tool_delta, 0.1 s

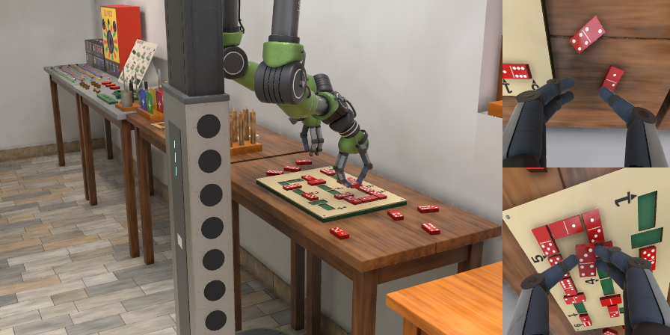R 289 585 1796, 1 100 -1, -96 1 -28, 23, tips 0 -20 145, 12 20 146, -12 20 147. L 197 587 2161, 0 100 -2, -39 2 92, 36, tips 0 27 145, 12 -26 147, -12 -26 147. Base. Camera 1452, -1 29 96, 100 2 0

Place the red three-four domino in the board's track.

R456530511500499481486t500508498i500493498m500493498 L502547513499500527499t500500500i500500500m500500500 B500500500
